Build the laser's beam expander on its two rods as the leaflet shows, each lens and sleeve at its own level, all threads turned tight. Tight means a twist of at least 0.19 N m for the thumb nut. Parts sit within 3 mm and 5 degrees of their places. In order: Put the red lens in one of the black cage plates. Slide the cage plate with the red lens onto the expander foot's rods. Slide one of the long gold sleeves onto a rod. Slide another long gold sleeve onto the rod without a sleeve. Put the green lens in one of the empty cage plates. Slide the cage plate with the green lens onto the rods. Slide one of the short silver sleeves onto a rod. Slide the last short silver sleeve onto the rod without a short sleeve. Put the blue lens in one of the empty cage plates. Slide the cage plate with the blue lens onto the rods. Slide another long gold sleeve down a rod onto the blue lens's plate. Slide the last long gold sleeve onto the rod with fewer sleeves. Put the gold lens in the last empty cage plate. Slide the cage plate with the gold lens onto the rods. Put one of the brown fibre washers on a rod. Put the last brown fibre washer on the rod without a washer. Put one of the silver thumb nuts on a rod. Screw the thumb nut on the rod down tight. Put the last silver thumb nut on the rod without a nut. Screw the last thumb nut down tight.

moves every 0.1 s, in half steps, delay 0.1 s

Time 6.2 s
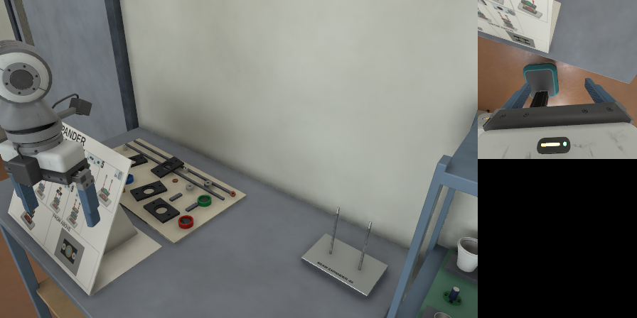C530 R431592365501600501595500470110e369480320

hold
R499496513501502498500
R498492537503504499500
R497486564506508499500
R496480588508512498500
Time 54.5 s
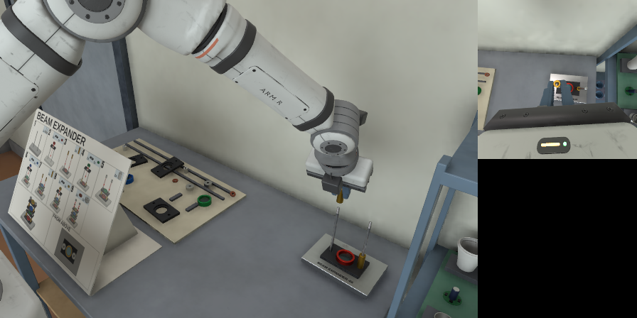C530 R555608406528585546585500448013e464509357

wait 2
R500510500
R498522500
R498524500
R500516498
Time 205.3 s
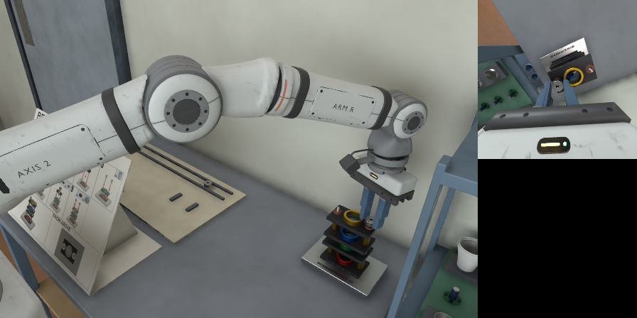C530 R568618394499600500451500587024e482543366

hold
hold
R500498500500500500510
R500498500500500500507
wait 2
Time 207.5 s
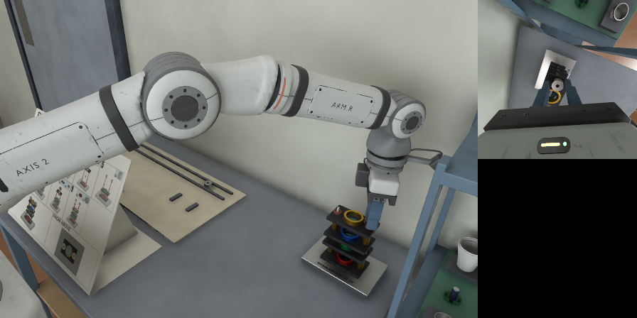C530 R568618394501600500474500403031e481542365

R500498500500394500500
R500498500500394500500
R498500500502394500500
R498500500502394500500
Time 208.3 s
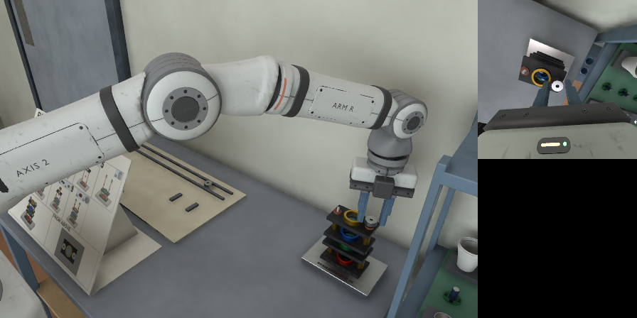C530 R568618394500600501599500484031e482542365

R500500500500394500500
R498500500502394502500
R498500500502394502500
R500500498502394500500
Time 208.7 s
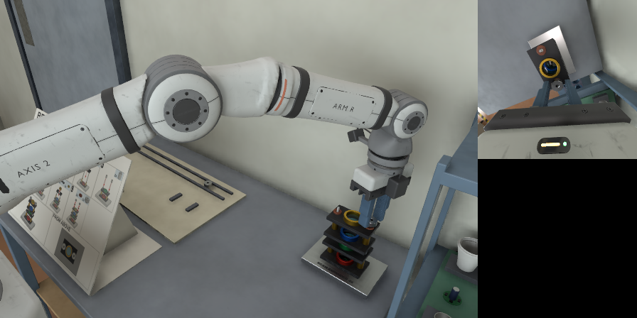C530 R568618394499600501581501558031e482543365

R500498500500394500500
R500498500500394500500
R500500500502400500500
R500500500502436500500
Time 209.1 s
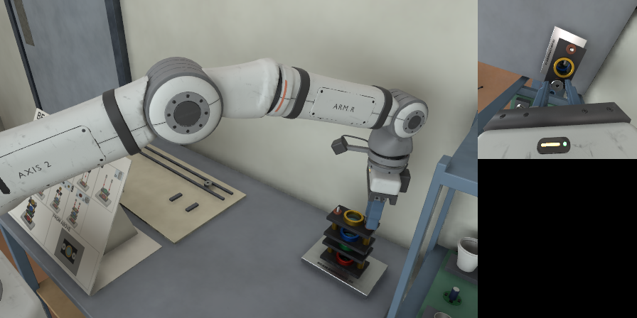C530 R568618394499600499517501599031e482544366

hold
hold
R500500500500500500469
hold
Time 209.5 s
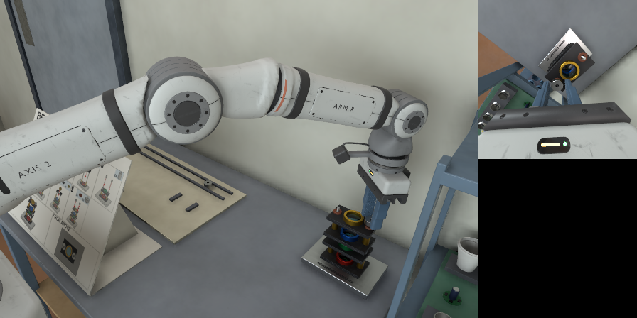C530 R568618394499600500489500599031e482544366

hold
hold
R498500500500508500500
R498500500500544500500
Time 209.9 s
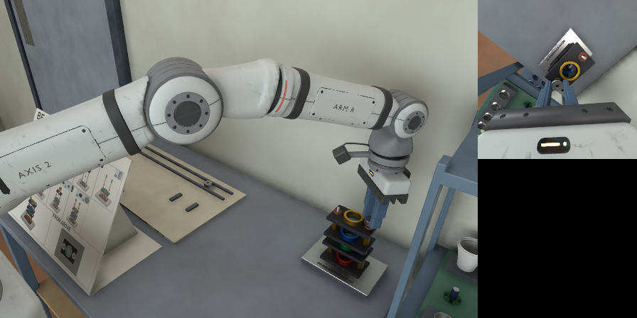C530 R568618394499600500488500599023e482544366

R498500500500582500500
R498500500498602500500
R500500500498608500500
R500500500498608500500
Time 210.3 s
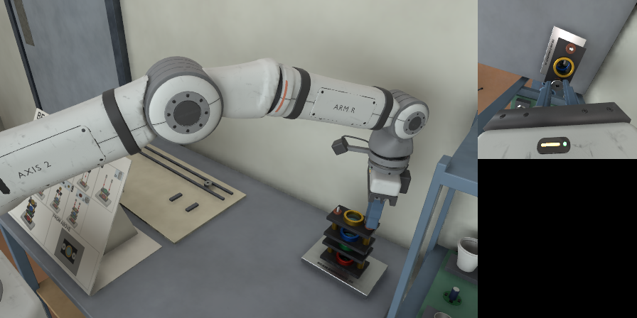C530 R568618394499600500537500593022e482543365

R500500500498606500500
R500500500498606500500
R500500500498606500500
R500500502498606500500
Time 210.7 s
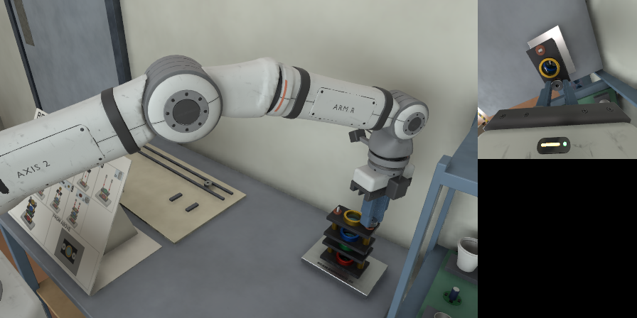C530 R568618394499600501588500548022e482543365

R500500502498608500500
R500500502498608500500
R500500502500606500500
R500500500500606500500
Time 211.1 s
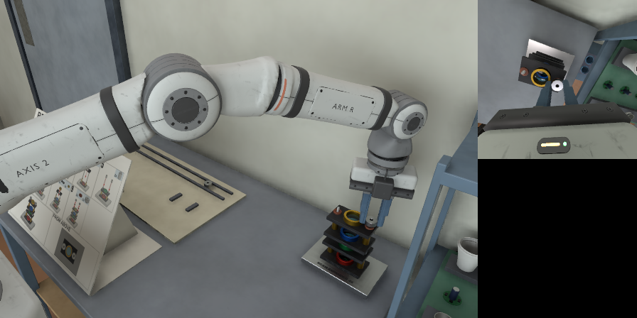C530 R568618394500600501596500471022e482542365

R500500500500606500500
R500500500498606500500
R500500500498606500500
R500500500498608500500
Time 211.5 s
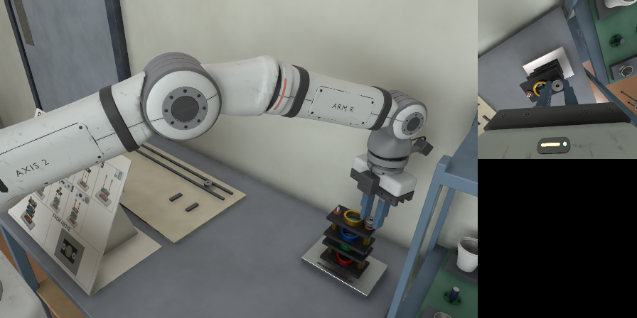C530 R568618394500600501548501412022e482542365

R500500500498608498500
R500500500498606498500
R500500500498606500500
R500500500498606500500
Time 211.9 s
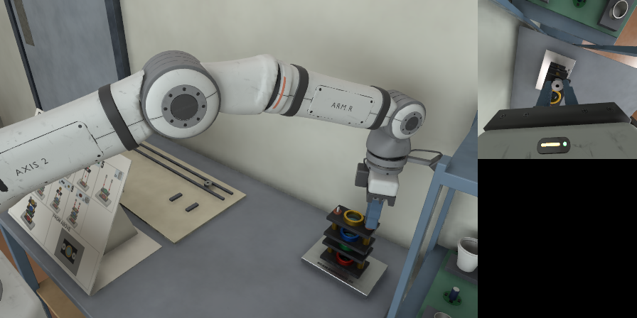C530 R568618394501600500471501404022e481541365

R500500500498606500500
R500500500498606500500
R500500500500606500500
R500500500498608500500
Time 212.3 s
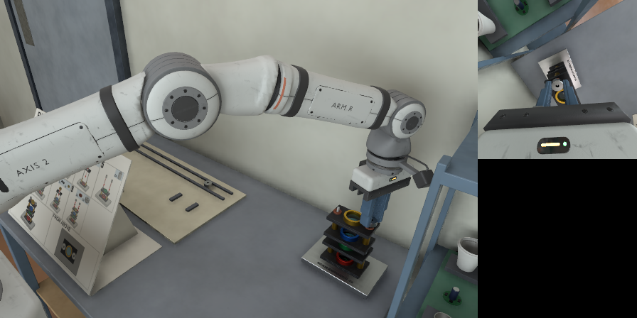C530 R568618394500600500412500452022e482542366

R500500500498608500500
R500500500498606500500
R500500500498606498500
R500500500498606498500
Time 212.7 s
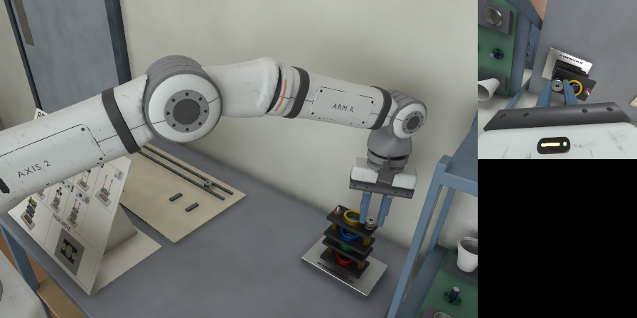C530 R568618394499600499407500538022e482543366

R500500500498600500500
R500498500500564500500
hold
hold
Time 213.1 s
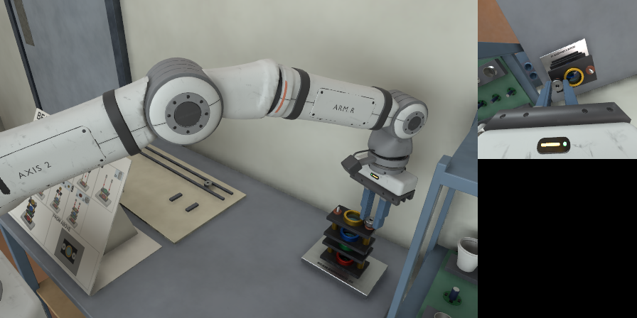C530 R568618394499600499448500585022e482544366

hold
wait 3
R498496500
hold
hold
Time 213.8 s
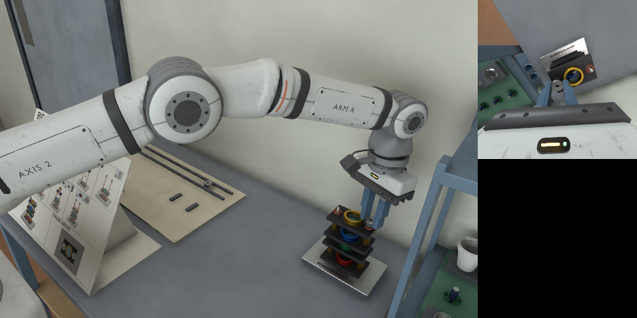C530 R568618394499600500451500587022e482543366

R498496500500500500510
R498496500500500500509
hold
hold
R500502500500494500500
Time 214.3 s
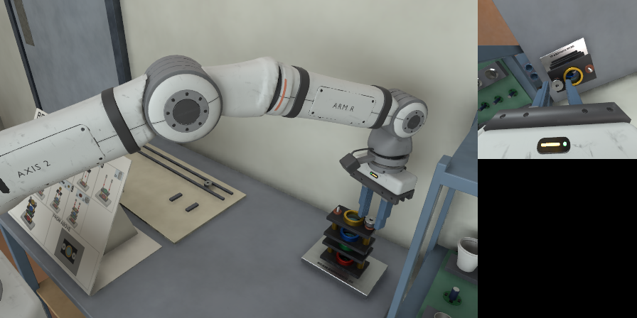C530 R568617394499600500451500587032e482543366

R500502500500458500500
R500500500500416500500
R500500500502396500500
R500498500502394500500
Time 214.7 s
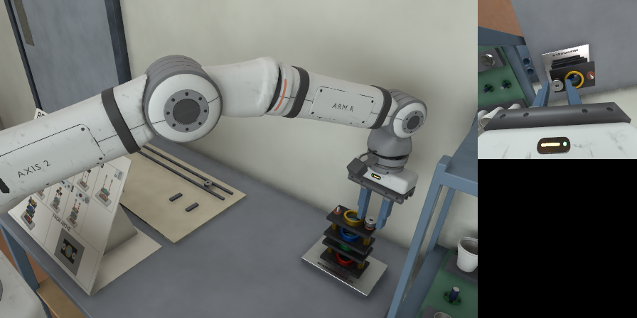C530 R568618394499600499434500575031e482543366

R500498498502394500500
R500500500500394500500
R500500500500394500500
R498500500502394500500
